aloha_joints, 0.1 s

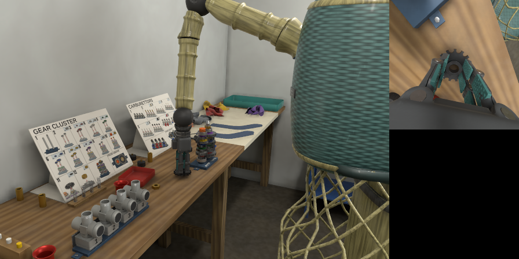R joints 116 21 3 117 83 12 61, 577 -313 41, 0 1 -100, -32 95 1, 34. Torso joints 831. Base. Camera 421 992 601, 8 -96 -28, -100 -9 2
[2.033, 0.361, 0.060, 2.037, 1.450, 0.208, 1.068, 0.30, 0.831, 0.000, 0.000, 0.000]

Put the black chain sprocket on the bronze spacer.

[2.133, 0.377, 0.029, 2.099, 1.589, 0.216, 0.955, 0.22, 0.832, 0.000, 0.000, 0.000]
